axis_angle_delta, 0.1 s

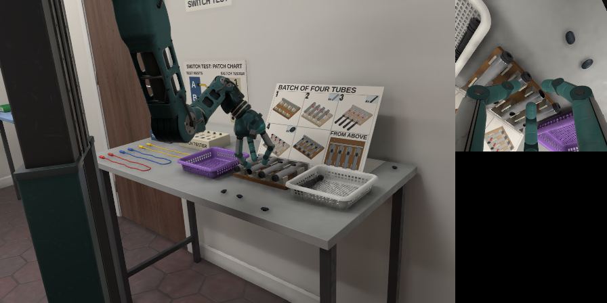R 368 253 85, 14 7 -99, -79 61 -7, 38, tips 0 -28 152, 23 14 152, -24 14 152. Base. Camera 90 -818 458, 17 94 -29, 98 -20 -8

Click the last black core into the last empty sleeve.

position: 4.6 -3.3 0.0; rotation: -0.21 0.37 -0.90 8.3; gripper: 3.9; thumb: 0.0 0.0 0.0; index: 0.1 0.0 0.0; middle: -0.1 0.0 0.0
